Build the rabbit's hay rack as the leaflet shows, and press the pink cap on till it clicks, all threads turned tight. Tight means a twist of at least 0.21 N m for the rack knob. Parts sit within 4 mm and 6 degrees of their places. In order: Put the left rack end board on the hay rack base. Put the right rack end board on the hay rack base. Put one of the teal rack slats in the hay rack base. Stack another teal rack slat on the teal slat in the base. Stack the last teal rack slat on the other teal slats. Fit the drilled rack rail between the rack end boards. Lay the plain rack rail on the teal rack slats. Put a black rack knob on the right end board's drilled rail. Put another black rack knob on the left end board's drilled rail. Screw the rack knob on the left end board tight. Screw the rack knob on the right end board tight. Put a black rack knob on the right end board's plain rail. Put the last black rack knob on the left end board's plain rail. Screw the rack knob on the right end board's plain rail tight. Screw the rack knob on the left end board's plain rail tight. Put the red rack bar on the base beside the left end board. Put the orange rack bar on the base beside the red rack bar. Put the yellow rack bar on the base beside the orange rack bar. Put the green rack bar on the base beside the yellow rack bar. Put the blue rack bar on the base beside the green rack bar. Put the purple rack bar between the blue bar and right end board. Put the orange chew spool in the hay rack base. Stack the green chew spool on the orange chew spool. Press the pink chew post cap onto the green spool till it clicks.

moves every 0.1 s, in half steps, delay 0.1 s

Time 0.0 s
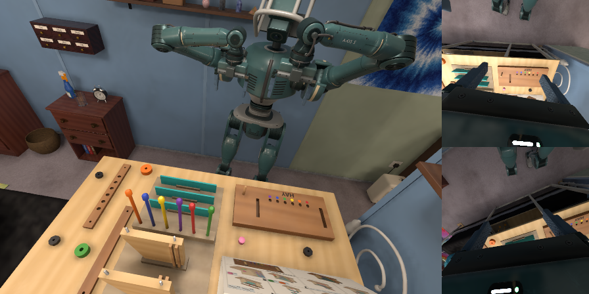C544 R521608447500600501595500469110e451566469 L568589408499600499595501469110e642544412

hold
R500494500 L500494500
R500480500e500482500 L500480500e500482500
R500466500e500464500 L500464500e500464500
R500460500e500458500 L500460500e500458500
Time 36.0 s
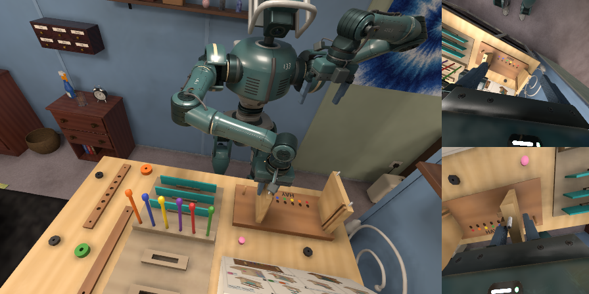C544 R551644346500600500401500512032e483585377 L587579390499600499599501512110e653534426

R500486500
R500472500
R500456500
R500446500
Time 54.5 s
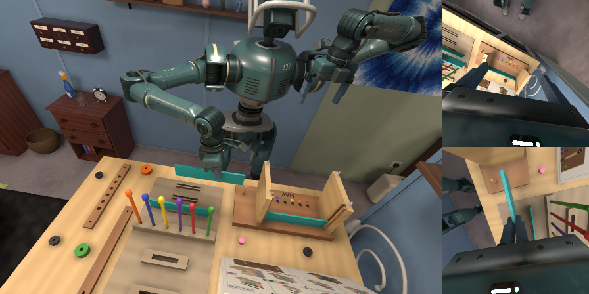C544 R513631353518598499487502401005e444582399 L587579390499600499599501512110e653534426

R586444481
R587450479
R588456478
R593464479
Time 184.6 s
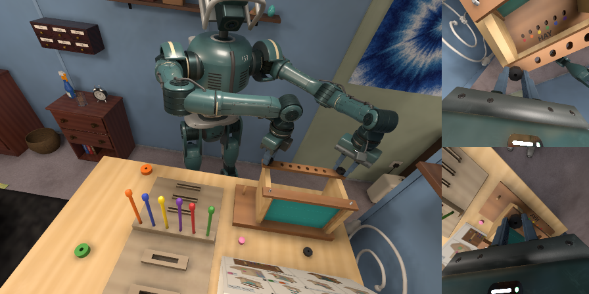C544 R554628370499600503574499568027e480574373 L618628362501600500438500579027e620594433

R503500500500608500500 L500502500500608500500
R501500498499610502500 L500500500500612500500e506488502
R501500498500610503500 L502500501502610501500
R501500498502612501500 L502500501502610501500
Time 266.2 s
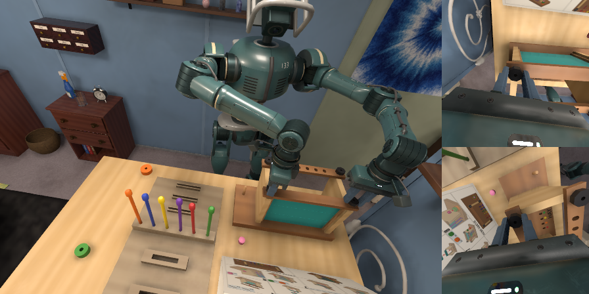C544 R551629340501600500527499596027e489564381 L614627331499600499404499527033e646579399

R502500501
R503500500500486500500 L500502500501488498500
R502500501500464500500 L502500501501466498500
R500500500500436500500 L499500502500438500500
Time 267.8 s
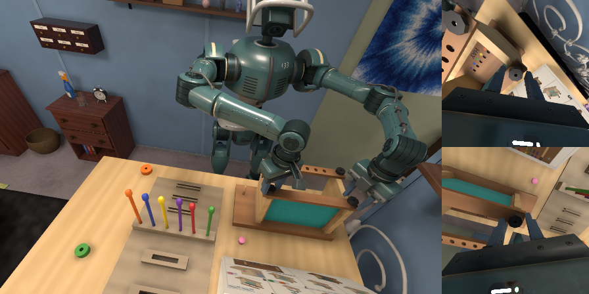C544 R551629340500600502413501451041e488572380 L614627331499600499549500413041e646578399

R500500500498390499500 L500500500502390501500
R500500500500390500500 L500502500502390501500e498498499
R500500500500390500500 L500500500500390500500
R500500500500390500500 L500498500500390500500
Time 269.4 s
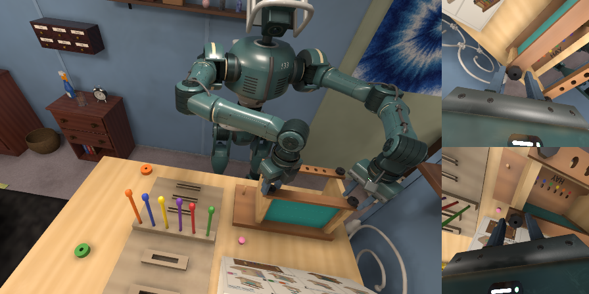C544 R551629340501600501588499547041e487577379 L614627331499600499453500588041e646577399

hold
R500500500500500500500
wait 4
L500502500
hold
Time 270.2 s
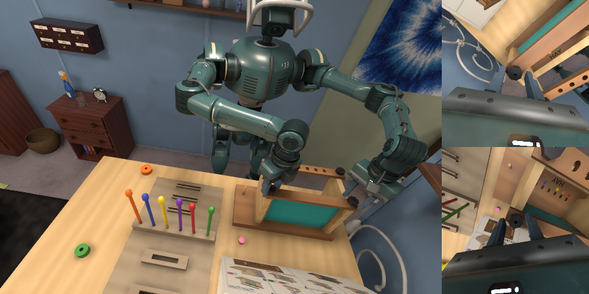C544 R551629340501600501587499549041e487577379 L614627331499600499451500587041e646577399

hold
hold
R500500500500500500460 L500500500500500500460
hold
hold
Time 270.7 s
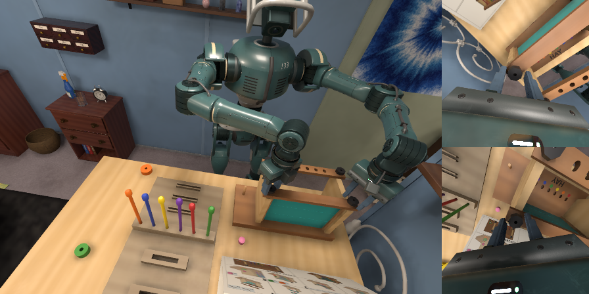C544 R551629340501600501587499549034e487577379 L614627331499600499451500587034e646577399

hold
hold
hold
R500500500500512500500 L499500502500512500500
R500500500500536500500 L499500502500536500500
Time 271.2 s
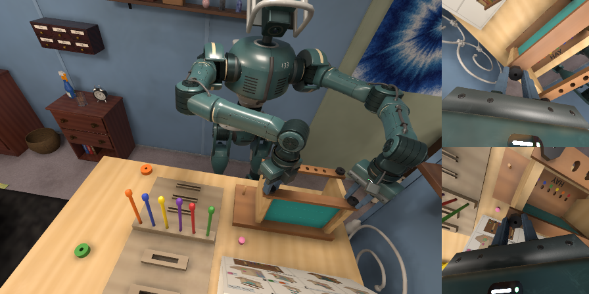C544 R551629340501600501587499549027e487577379 L614627331499600499451500587027e646577399

R500500500500562500500 L499500502500564500500
R498500499500590500500e503490500 L499500502500590500500
R498500499502606501500 L499500502500606500500e498498499
R498500499502610501500 L499500502500610500500
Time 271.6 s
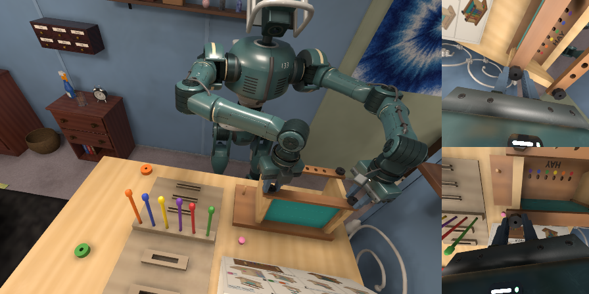C544 R551629340501600500600499505027e487576379 L614627331499600499494501600027e646578399

R498500499500610500500 L499500502498612499500
R498500499500610500500 L499500502498612499500
R498500499502610501500 L499500502500612500500e500500500
R498500499502612501500 L500500503500614500500
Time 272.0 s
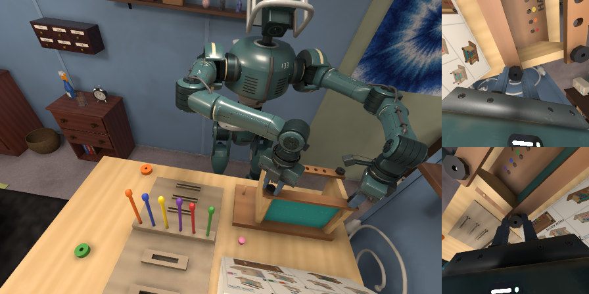C544 R551629340501600500578500438027e487575379 L614628331500600499562501578027e646578399

R498500499500610500500 L499500504500612500500
R497500500502612501500 L500500503500612500500e502498501
R497500500502610501500 L500500503500610500500
R497500500502612501500e503484502 L500500503500612500500
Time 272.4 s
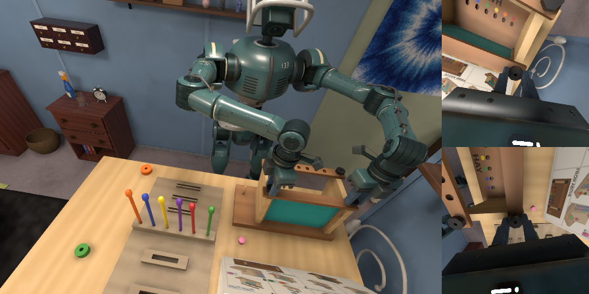C544 R551629340500600501494501400027e487574380 L614628331499600499600500494027e645578399

R497500500502612501500 L500500503500612500500
R497498500503610500500 L502498504500612500500
R497498500503608500500 L502498504500610500500e505498504
R499498502502610501500 L503498502500610500500
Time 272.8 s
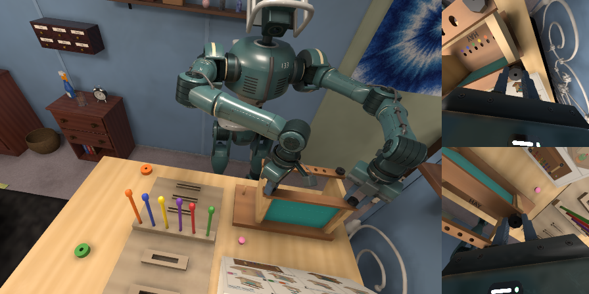C544 R551629339500600501421501439027e488571380 L614628331500600500561500421027e645579399

R499498502500612500500 L503498502500614500500
R499498502501612498500 L502498501499612502500e505502504
R499498502503612500500 L502498501499612502500
R499498502503610500500 L503498500498610499500
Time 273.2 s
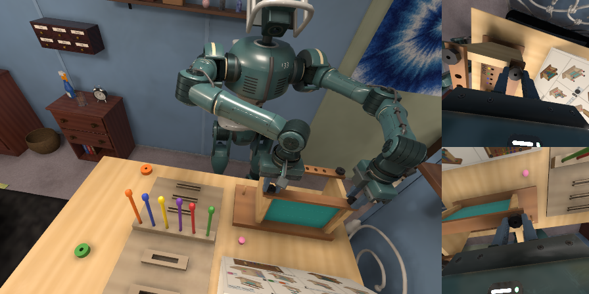C544 R551629339500600501400500508027e488569380 L614628331500600500492500400027e646579399

R500498500501610498500 L503498500498610499500e502498501
R500498500500610500500 L503498500497612500500
R500498500500608500500 L503498500497610500500
R500498500501610498500 L501498498497610500500e503496502
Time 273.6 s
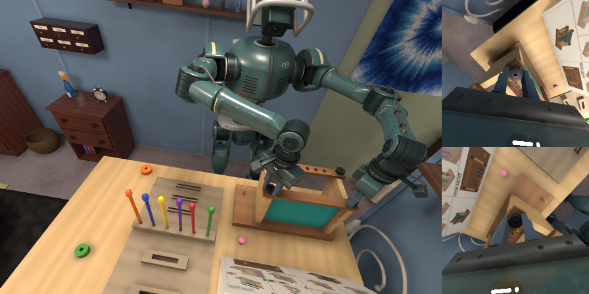C544 R551629340501600501440500580027e488567381 L614628331500600500420500440027e646580399

R500498500501598498500 L501498498499596502500
R500498500500578500500e505484504 L501498498499576502500
R500498500500548500500 L500498500499548502500
L500498500499522502500
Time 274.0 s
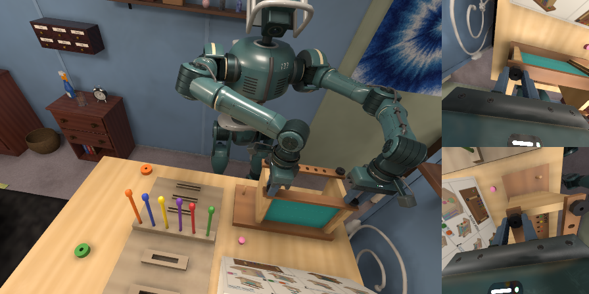C544 R551629340501600500518500598027e489565381 L614628331500600500402500518027e646579399

R500498500500504500500
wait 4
L500496500
hold
hold
R500498500500500500514 L500496500499500502514
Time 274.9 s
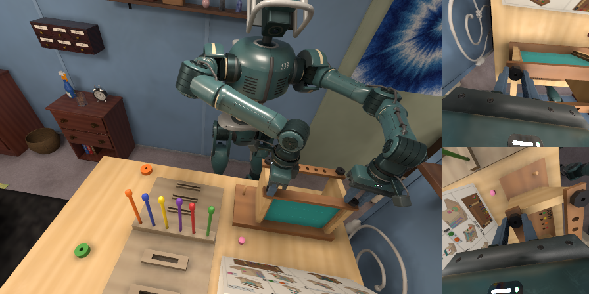C544 R551629340501600500527500596027e489564382 L614628331500600500404500528027e646579399

hold
hold
hold
R500502500500488500500 L498502499500486500500
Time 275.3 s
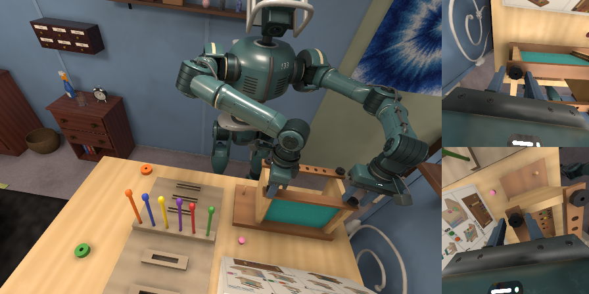C544 R551628340501600500527500596041e489564382 L614627331499600499404499528041e646579399

R500500500500464500500 L500502500500464500500
R500500500500438500500 L500500500500438500500
R500502500500412500500 L500500500501410498500
R499502502500394500500 L499500502503394500500e499494502
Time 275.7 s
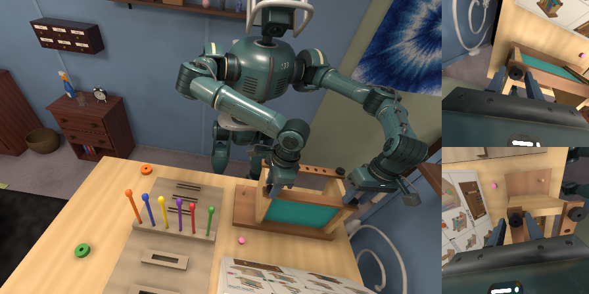C544 R551628339501600500491500600041e489565381 L614627331499600499400499491041e646580399

R499500502500390500500 L500500500502392501500
R502498501500390500500 L500500500500390500500
R500500500499388502500 L500502500500388500500
R500500500498390499500 L500500500500390500500e500492500
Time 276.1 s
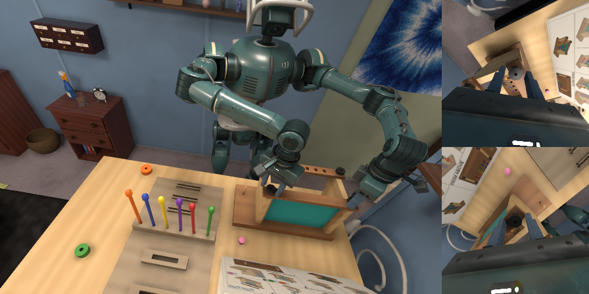C544 R551628340501600501427500568041e488568381 L614627331499600499432499427041e646579399

R500502500500390500500 L500500500500390500500
R500500500500390500500 L500498500502390501500
R500500500498388499500 L500500500502388501500
R500500500498390499500 L500500500500390500500e500494500
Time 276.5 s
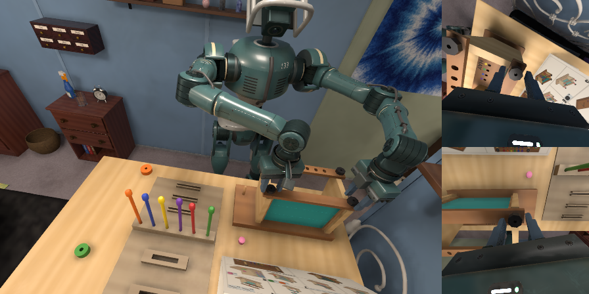C544 R551628340500600501402501480041e488571380 L614627331499600500519500402041e646579399

R500500500499390502500 L500500500500390500500
R500500500499390502500 L500498500500390500500
R500500500500388500500 L500500500502388501500
R500500500500390500500e497500500 L500502500502390501500e500496503
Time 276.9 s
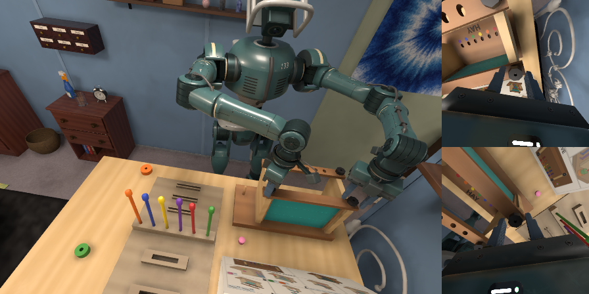C544 R551629340500600501450501413041e488573380 L614627331500600499586500449041e646578399

R498500499498390499500 L500502500500388500500
R500500500498390499500 L500498500500390500500
R500500500500388500500 L500500500502390501500
R500500500500388500500 L500500500502388501500e498498499
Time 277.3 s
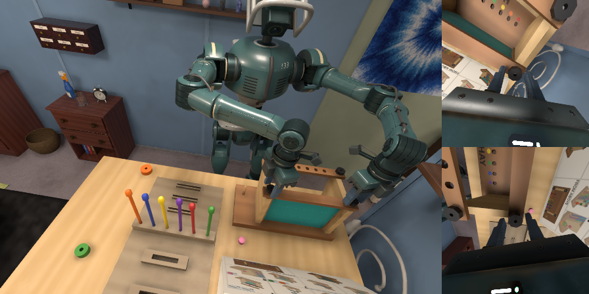C544 R551628340500600500532500405041e487574380 L614627331500600499595501531041e646578399

R500500500500390500500 L500500500500390500500
R500500500500388500500 L500500500500388500500
R500500500500390500500 L500500500500390500500e498494499
R501500498500392500500 L500500500500392500500
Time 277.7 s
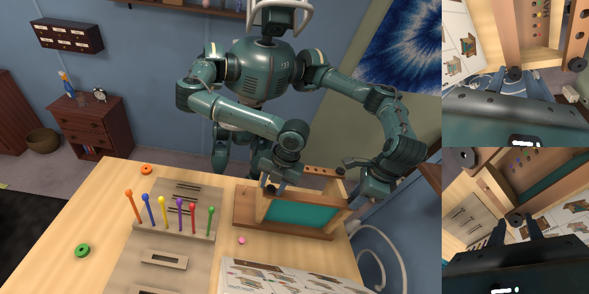C544 R551628340500600501592500461041e487575379 L614627331500600499540501592041e646578399

R500500500498388499500 L500500500500388500500
R500500500498400499500 L502500501502400501500e500496500
R500500500499426502500 L500500500502424501500
R500500500499454502500 L500500500500454500500
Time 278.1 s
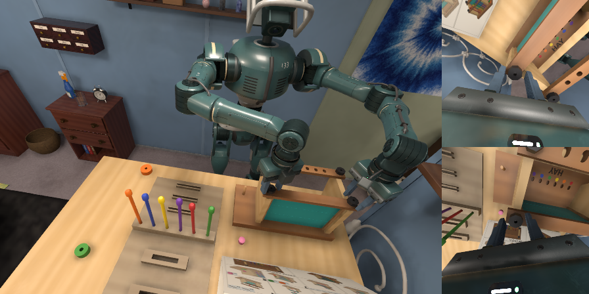C544 R551628339501600501593499536041e487577379 L614627331499600500464500593041e646577399

R500500500500480500500 L500500500500480500500
R500500500
R500500500500500500500
hold
hold
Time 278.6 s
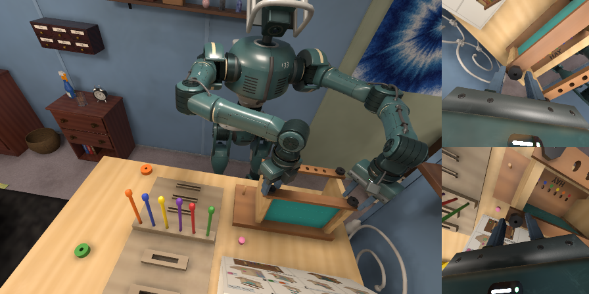C544 R551629339500600500587499549041e487577379 L614627331499600500451500587041e646577399

hold
L500502500
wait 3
R500500500500500500460 L500500500500500500460
hold
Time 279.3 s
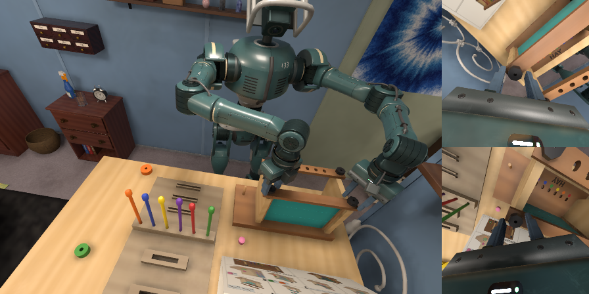C544 R551629339500600500587499549041e487577379 L614627331499600500451500587041e646577399

hold
hold
hold
hold
R500500500500512500500 L499500502500512500500
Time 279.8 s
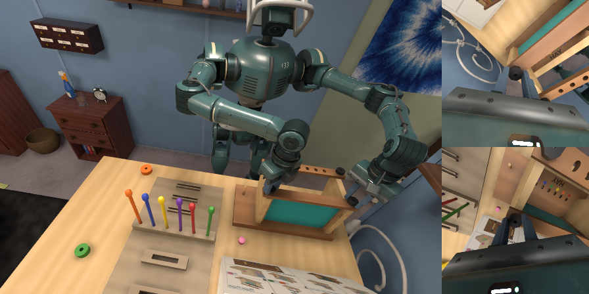C544 R551629340501600500587499549027e487577379 L614627331499600500451500587027e646577399

R500500500500536500500 L499500502500536500500
R500500500500564500500 L499500502500564500500
R500500500500588500500 L499500502500590500500
R498500499500604500500e502490501 L499500502498604499500e503496502
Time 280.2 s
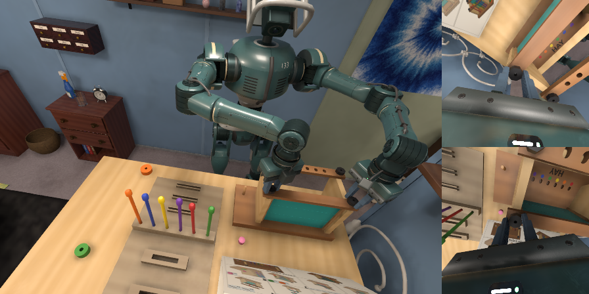C544 R551629340500600500597500524027e487577379 L614627331499600500476500597027e646578399

R498500499501610498500 L499500502498610499500
R498500499501610498500 L499500502500612500500
R498500499502610501500 L499500502500612500500
R498500499500612500500 L499500502500614500500e503498505
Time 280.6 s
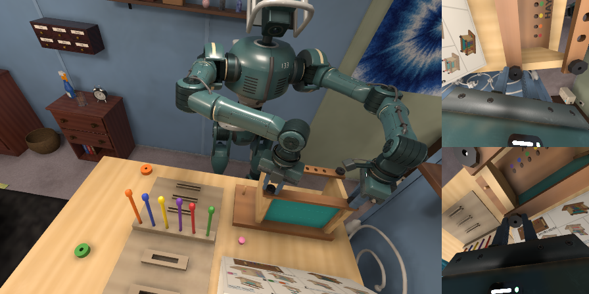C544 R551629340500600500584500446027e487575379 L614628331500600500554501584027e645578399

R498500499500612500500 L500500503500612500500
R498500499502612501500 L500500503499612502500
R498500499501610498500e503490500 L500500503499612502500
R497500500500610500500 L500500503500612500500
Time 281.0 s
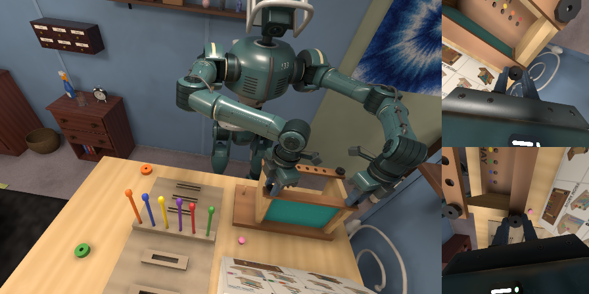C544 R551629340500600500515501401027e488574380 L614628331500600499599501515027e646578399

R497500500502612501500 L500498503500612500500e502498501
R497500500503610500500 L500498503500610500500
R497500500502612501500 L500498503500612500500
R499498502502610501500 L500498503500612500500e502500501
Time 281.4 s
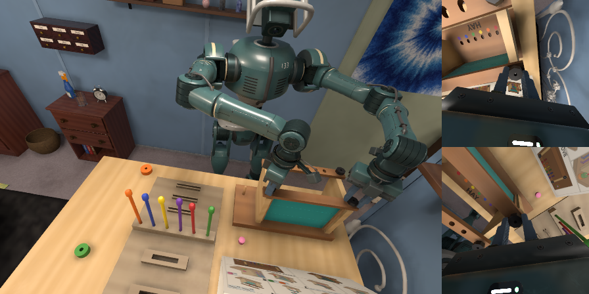C544 R551629340500600501436501423027e488572380 L614628331499600499577500436027e646579399

R499498502501612498500 L502498501500612500500
R500498500501612498500 L502498501500612500500
R500498500503610500500 L502498501497612500500e503498500
R500498500503610500500e503488502 L502498501499610502500
